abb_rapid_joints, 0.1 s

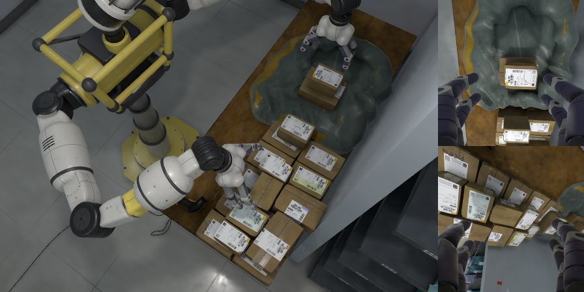R joints 91 26 -68 93 86 -88 -55, 777 -47 343, 26 33 -91, -55 82 14, 202, tips 29 -117 235, 29 117 235, -29 117 235, -29 -117 235. L joints 102 67 -86 90 -85 106 34, 673 661 287, 0 0 -100, 98 18 0, 165, tips 29 95 234, 29 -95 235, -29 -95 234, -29 96 234. Torso joints 578. Camera 1047 -453 1753, -29 28 -92, 76 65 -4
T_ROB_R: MoveAbsJ [91.5,26.1,-68.4,93.4,86.0,-88.0,-55.1], vmax, fine, tool0;
T_ROB_R: g_MoveTo 201.7;
T_ROB_R: Set_thumb [29.5,-116.9,234.6];
T_ROB_R: Set_index [29.5,116.5,234.6];
T_ROB_R: Set_middle [-29.5,116.5,234.6];
T_ROB_R: Set_ring [-29.5,-116.5,234.7];
T_ROB_L: MoveAbsJ [102.2,67.2,-85.6,90.5,-85.2,105.7,34.2], vmax, fine, tool0;
T_ROB_L: g_MoveTo 165.2;
T_ROB_L: Set_thumb [29.5,95.4,234.3];
T_ROB_L: Set_index [29.5,-95.3,234.5];
T_ROB_L: Set_middle [-29.5,-95.1,234.4];
T_ROB_L: Set_ring [-29.5,95.5,234.4];
Set_torso [578.2];

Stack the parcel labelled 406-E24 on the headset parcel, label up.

Stop;
